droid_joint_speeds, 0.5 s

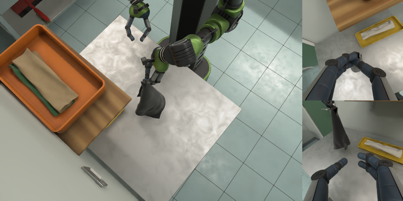R joints -9 -41 124 66 -70 24, 312 -39 1078, 69 47 -54, 57 -82 0, 24, tips 0 -21 145, 12 20 146, -12 20 147. L joints 2 -10 132 40 -108 64, 454 152 1155, 55 -7 -83, -45 -87 -22, 0, tips 0 6 144, 12 2 145, -12 -4 147. Torso joints 843. Base. Camera 726 415 2141, -21 -19 -96, -66 75 0

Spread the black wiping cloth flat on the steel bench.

[0.00, 0.00, 0.00, 0.00, 0.00, 0.00, 0.81, 0.000, 0.000, 0.000, 0.000, 0.000, 0.000, 0.000, 0.000, 0.000, -0.19, -0.07, 0.24, -0.17, -0.06, -0.32, 1.00, 0.000, 0.000, 0.000, 0.000, 0.000, 0.000, 0.000, 0.000, 0.000, 0.000, 0.000, 0.000, 0.000]
